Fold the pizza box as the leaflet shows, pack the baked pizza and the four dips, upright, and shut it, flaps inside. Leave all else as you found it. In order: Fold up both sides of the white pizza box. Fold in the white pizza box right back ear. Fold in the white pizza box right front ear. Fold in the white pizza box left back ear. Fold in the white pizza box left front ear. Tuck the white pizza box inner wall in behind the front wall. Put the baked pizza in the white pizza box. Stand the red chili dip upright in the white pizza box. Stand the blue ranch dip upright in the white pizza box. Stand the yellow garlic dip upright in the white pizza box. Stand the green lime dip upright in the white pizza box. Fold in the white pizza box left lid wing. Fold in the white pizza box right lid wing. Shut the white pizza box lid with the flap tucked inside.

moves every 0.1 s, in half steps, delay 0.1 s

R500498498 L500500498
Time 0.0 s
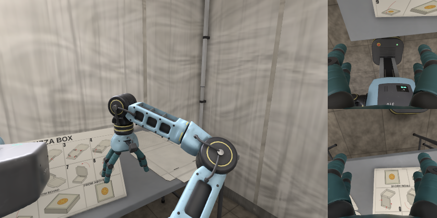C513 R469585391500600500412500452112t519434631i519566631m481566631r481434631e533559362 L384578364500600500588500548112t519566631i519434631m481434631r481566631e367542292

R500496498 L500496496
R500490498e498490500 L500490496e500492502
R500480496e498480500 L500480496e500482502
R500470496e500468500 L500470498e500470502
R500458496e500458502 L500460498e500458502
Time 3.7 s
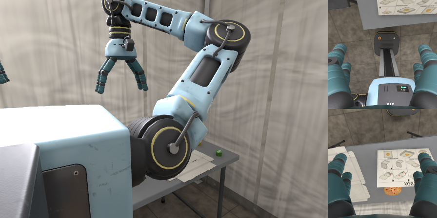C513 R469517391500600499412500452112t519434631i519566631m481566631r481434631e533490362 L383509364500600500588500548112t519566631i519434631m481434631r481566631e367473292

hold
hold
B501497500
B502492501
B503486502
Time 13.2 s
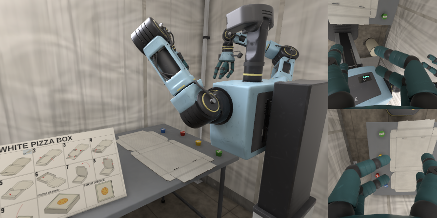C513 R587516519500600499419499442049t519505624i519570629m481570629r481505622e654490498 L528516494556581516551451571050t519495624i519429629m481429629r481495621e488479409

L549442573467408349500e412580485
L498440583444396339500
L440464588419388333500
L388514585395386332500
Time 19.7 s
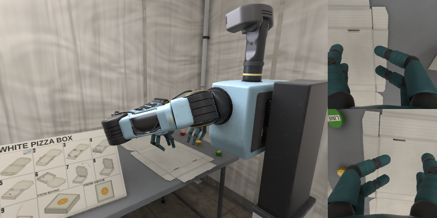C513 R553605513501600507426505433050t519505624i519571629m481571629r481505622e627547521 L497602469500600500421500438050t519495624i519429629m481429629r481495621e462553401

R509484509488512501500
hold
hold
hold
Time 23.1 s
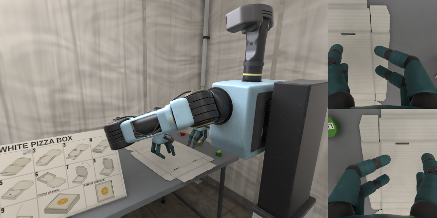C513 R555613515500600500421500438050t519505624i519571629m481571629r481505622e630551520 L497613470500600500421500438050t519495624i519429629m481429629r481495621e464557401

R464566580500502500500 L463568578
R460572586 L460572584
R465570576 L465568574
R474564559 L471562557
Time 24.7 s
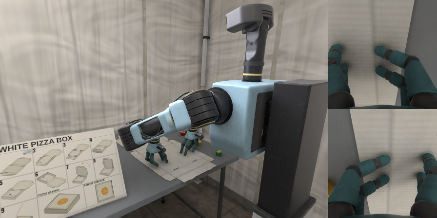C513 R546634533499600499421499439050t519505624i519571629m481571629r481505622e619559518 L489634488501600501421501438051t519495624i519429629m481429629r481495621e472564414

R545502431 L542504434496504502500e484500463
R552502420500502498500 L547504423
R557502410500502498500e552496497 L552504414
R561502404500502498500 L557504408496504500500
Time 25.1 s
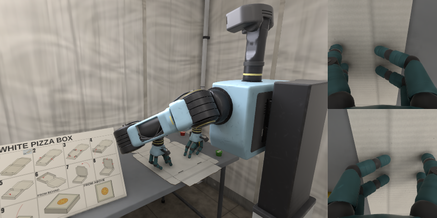C513 R553634523499600500420499440049t519505624i519570629m481571629r481505622e627559518 L495634479501600501421501439051t519495624i519428629m481429629r481495621e469564407

R565502401500504498500 L559504406
R563502401i500501500m500499500 L557504406496504500500i500502500m500500499
R559502408i500500501 L554504412496504502500i500500499m500499499
R554502414500502496500i500498502 L550504419i500499498
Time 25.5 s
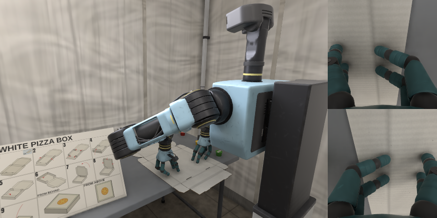C513 R562634507498600500419499441049t519505624i519570629m481571629r481505622e636558516 L504634464501600501420501440051t519495624i519428629m481429629r481495621e467565398

R547502427 L543504429i500502500
R540502438m500498501 L536504440496504500500i500503501m500500501
R530504455500502498500 L526502457i500505503m500502502
R519504472 L517502472
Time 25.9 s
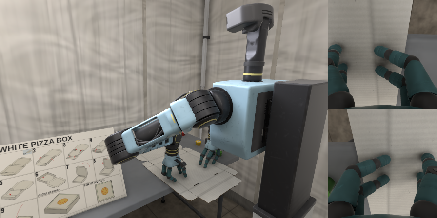C513 R570634495499600500418499442050t519505624i519571630m481571629r481505622e642559515 L511634453500600501419501441052t519495624i519428627m481428628r481495621e466565392

hold
hold
hold
R502502498
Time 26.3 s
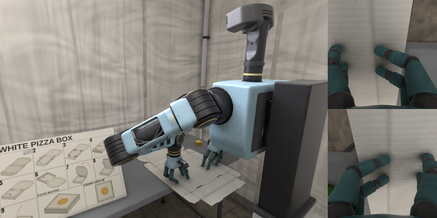C513 R572634492498600499418498443050t519505624i519571630m481571629r481505622e643559514 L513634450501600501419501442051t519495624i519429629m481428629r481495621e466566390

R504500498 L501502494i500501501m500502500
R516488496498498502500 L500490482502500498500m500500499
R532478495493498509500 L497480466507500491500i500502501m500498498
R559482490484498522500i500500499m500501500 L494482436516500478500i500503502m500500499
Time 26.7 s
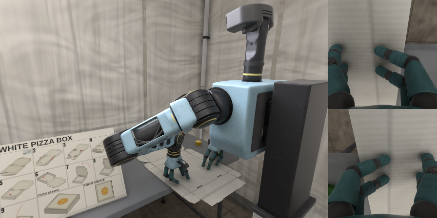C513 R573634492498600498418497443049t519505624i519570630m481570629r481505622e644559514 L513634449502600501419502442050t519495624i519429629m481429629r481495621e466565389

R585492486475498533500m500501500 L491492408523498466500i500501500m500501500
R603504482470496541500 L489502389528498459500
R603510482470496543500 L489508389530496457500i500499499m500501501
R573530489474498539500 L492528420529496463500
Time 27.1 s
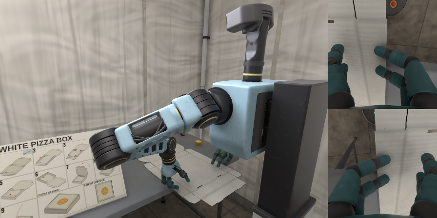C513 R586633489480597484422475443049t519505624i519570629m481571629r481505622e663549507 L512633435520597514422524443049t519495624i519430630m481429628r481496621e464556369

R538550494479502530500 L498548460523498472500
R501554492486502521500 L509552493516498480500
R482544484 L521544512509500489500
R474522478502500498500 L528524517498500500500
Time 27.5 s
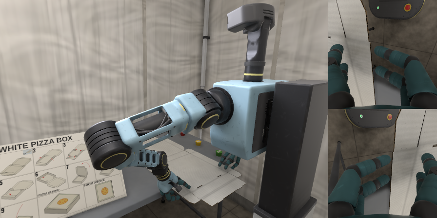C513 R592639487464590473428456447049t519505624i519570629m481571629r481505622e672542501 L513639428535590526428544446050t519495624i519430629m481429629r481496621e466547356

R476504478511500487500 L530504517491500513500
R482488484518500476500 L521488512482500526500
R489478491525500467500 L513478507477500532500e495534549
R494472497529500463500 L506474503471500537500
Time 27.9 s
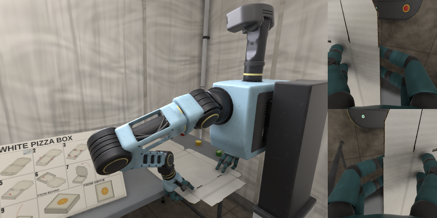C513 R588640484472593478425464445050t519505624i519571629m481571629r481504622e668547503 L517640431529594520425535444050t519495624i519429629m481429629r481496622e466553360

R496470498530500461500i500500501m500499500r500502499e449530531 L504470504470500539500t500499500m500501501r500497499
R494468497532500459500t500503498i500499502m500498500r500505497e435540535 L507470505470500541500t500497499r500495498
R491468493532500459500t500505497i500497503r500508495e419548536 L509468507470500543500t500495498i500501501m500502502r500492496
R487468489532500459500t500507495m500497500r500511492 L513468509470500543500t500493496m500503502r500489493
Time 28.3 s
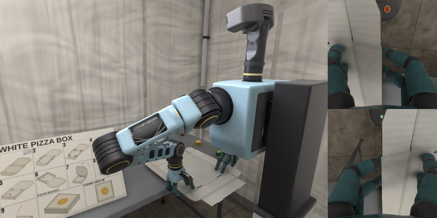C513 R588636484492599494420490441052t519503625i519571629m481571629r481502624e661551507 L517636431509600505420510441052t519497626i519429629m481429629r481498624e465559370

R485468487532500459500t500508494i500498501m500498501r500512490 L517470512470500543500t500492494m500504502r500487490
R478470482530500461500 L524472516470502541500
R472474479527500465500t500498501i500506496m500502500r500499500 L528474521473502535500
R464480483t500496503i500507495m500501500r500497502 L529482529t500503502i500498499m500497498r500503501
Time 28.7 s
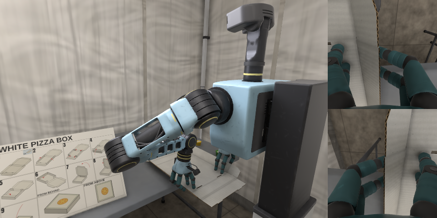C513 R586631483514599510420517442043t519507622i519566632m481568630r481506620e647560512 L518631432486599490421483441046t519492622i519430630m481433631r481493621e468568386

R459488492507500491500t500494504i500507495m500501501r500496503 L522490536491502509500t500506504i500499499m500491495r500505502
R455492510500500500500t500499502i500506495r500501500 L503496548498502500500t500508504m500487493r500506502
R453496529496500504500t500505498i500501500m500502500r500509496 L486498558502502496500m500486492r500500499
R446498547t500513493i500499501m500501499r500515491 L468500567t500496497m500497499r500491495
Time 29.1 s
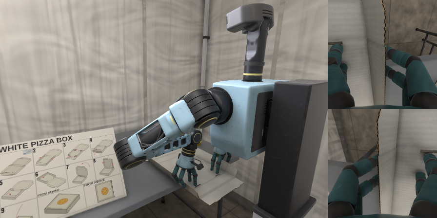C513 R580629483519597514421524443060t519497629i519574627m481570630r481496626e635565513 L520629438481597485422476443057t519503628i519429629m481426627r481504626e472572397

R443500558498502502500 L459500574502502498500t500489493m500503502r500485491
R442500564500502500500 L454498579
R442498564 L454498579500502502500
R449498557 L459498570500502502500
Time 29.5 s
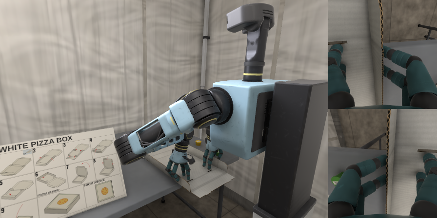C513 R572629493519597513421523443051t519505624i519572628m481571629r481505622e631564515 L513629450481597485421476443053t519498625i519429629m481426627r481499623e471570401

R458498546502500500500 L469498557
R473498527 L482498538502502500500
R485498512
R492498501500500502500
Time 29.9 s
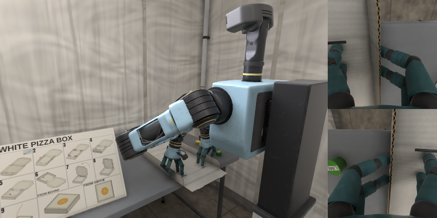C513 R566629500520597513421524444050t519506624i519572628m481571629r481506621e627563516 L507629458481597485421476444052t519497624i519429629m481427628r481497622e472569406

hold
hold
hold
R491500491491500511500 L504500500493502509500
R485500487484500524500 L504504500488502517500
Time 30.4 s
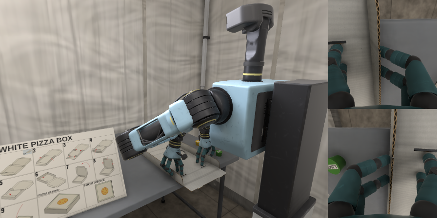C513 R566629501519597513421524444050t519506624i519572628m481571629r481506621e627563516 L507629459481597486421476444052t519497624i519429629m481427628r481497622e472569406

R480502482479500532500 L504504500488500517500
R476504480477500532500 Li500501501m500505502
R472504479 L504510500495500507500i500502502m500507504
R470502479497500506500i500499501 L502510500498500502500i500503503m500510505
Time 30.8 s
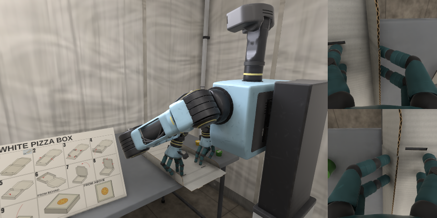C513 R563630499506600504418507443051t519504625i519572628m481571629r481506621e632562515 L507628459475595482423469445052t519497624i519428628m481427628r481497622e473569409

R474502482511500485500r500503498e436508504 L502510498505500493500i500503502m500511505
R481502486523500468500t500509495r500501500e408512501 L504508500512500483500m500512505
R485502487527500463500t500508495r500504497 L506506501518500476500i500500499m500509503
R489502489523500468500 L513502507521500472500i500496497m500494497
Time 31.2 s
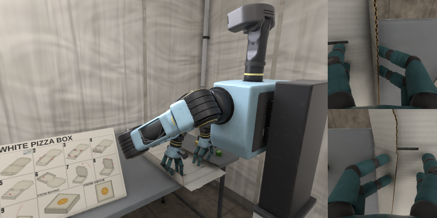C513 R560630497510599507419512443052t519503626i519571629m481571629r481507620e626563515 L508629459480597485421475444048t519496624i519432631m481433631r481497621e472569407

R491502493516500478500 L519502512521500472500
L528502517519500472500m500491496
Ri500499500 L530504519516502478500i500499500m500497499
R500508496500500498500 L530504519511502485500
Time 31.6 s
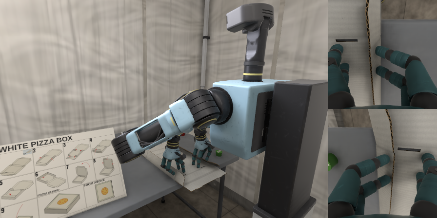C513 R559629496523596517422529445051t519504625i519571629m481570629r481506620e617565515 L510630461495600496419494442051t519496624i519429629m481430629r481496621e470569400

R500508498495500509500m500501500 L523504514507500491500t500495497r500492495
R500508498488500517500 L517502510
R500508498480500526500m500502499
R500506498479500530500
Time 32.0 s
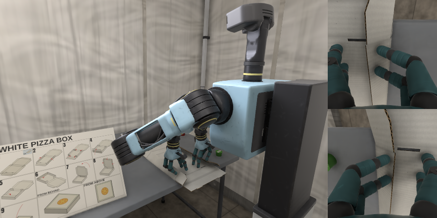C513 R559629496520597514421524444050t519504625i519570629m481571629r481507620e619564515 L513630463501600501419502442054t519499625i519429629m481429629r481494620e470570399

R500506498477500532500 Lr500495497
R500506498477500532500
R500506498484500524500i500501500m500499501 Lt500493496
hold
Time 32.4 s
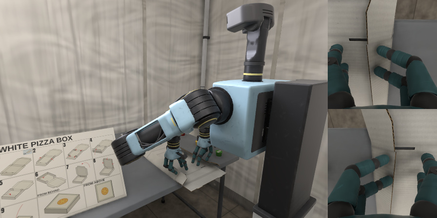C513 R559630496503600502418504442051t519503625i519570629m481572628r481510618e630563515 L513630463502600501419502442054t519499625i519429629m481429629r481493619e470570399

hold
Rm500499500
hold
hold
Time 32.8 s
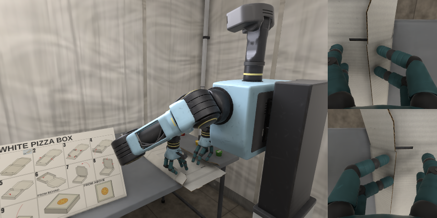C513 R559630496498600499419498442052t519503625i519571629m481571629r481511617e634562515 L513630463502600501419502442054t519499625i519429629m481429629r481493619e470570399

hold
hold
hold
hold
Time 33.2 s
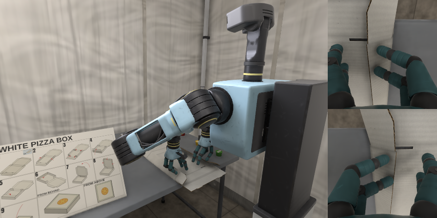C513 R559630496498600499419498442052t519503625i519571629m481570629r481511617e634562515 L513630463502600501419502442054t519499625i519429629m481429629r481493619e470570399

hold
hold
hold
hold
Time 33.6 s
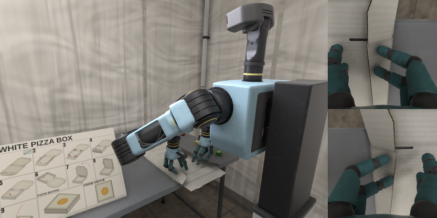C513 R559630496498600499419498442052t519503625i519571629m481570629r481511617e634562515 L513630463502600501419502442054t519499625i519429629m481429629r481493619e470570399

hold
hold
hold
hold
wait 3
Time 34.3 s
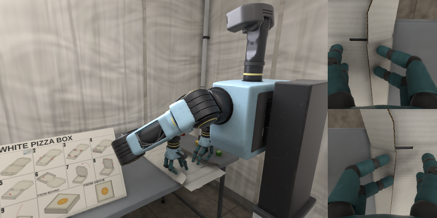C513 R559630496498600499419498442052t519503625i519571629m481570629r481511617e634562515 L513630463502600501419502442054t519499625i519429629m481429629r481493619e470570399

R498504496 L506502501
R506504503502502500500 L497502494498500500500
R517502510504502496500 L487500487496500504500
R526500516505500491500 L476498480495500509500
R532498519507500491500 L470496477493500509500t500497499r500499500
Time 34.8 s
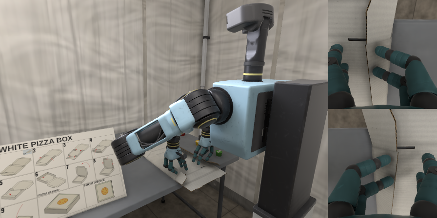C513 R560630497499600499418499442048t519507623i519571629m481571629r481511617e634562515 L512630462501600500419501442050t519495623i519429629m481429629r481490617e470569399

R536496523504500496500 L465496473496500504500t500499500r500500501
R539492524500500500500 L463494471500500500500
R534478523495500507500 L467478475505502493500t500500499
R526460520493500509500 L472460481507500491500e476464458
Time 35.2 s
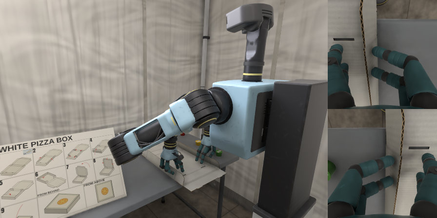C513 R566629501502600501418502442045t519510621i519571629m481571629r481511617e638560515 L507629459498600498419497442047t519492622i519429629m481429629r481489617e468567395

R508434523495500509500 L478434500505500491500
R492418525 L479418516r500499499
R488434519 L486434519
R491462511 L493462513
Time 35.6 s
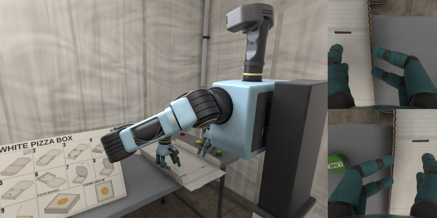C513 R568620505497600498418497442045t519510621i519571629m481571629r481511617e645555515 L502620458502600502419503442047t519492620i519429629m481429630r481489617e464562390

hold
hold
L502498498
hold
